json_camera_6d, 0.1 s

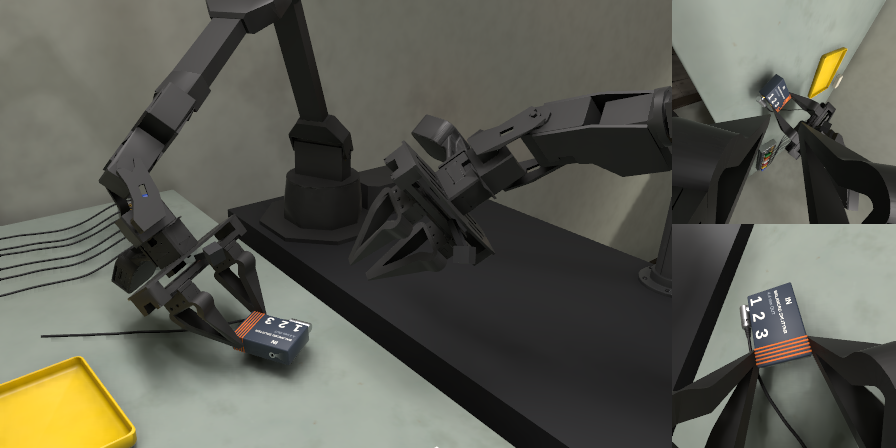R -99 111 669, 59 79 16, -44 48 -76, 45. L 31 36 609, -78 56 29, -61 -54 -59, 28. Camera 1257, 0 -91 -40
{"right": {"position": [-0.099, 0.111, 0.669], "rotation": [0.674, -0.379, -0.634, -0.442, 0.481, -0.757], "gripper": 0.045}, "left": {"position": [0.031, 0.036, 0.609], "rotation": [0.176, 0.631, -0.755, -0.605, -0.536, -0.589], "gripper": 0.028}}

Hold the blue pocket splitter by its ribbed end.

{"right": {"position": [-0.097, 0.091, 0.661], "rotation": [0.541, -0.306, -0.784, -0.569, 0.553, -0.608], "gripper": 0.035}, "left": {"position": [0.023, 0.037, 0.609], "rotation": [0.177, 0.630, -0.756, -0.605, -0.536, -0.589], "gripper": 0.028}}
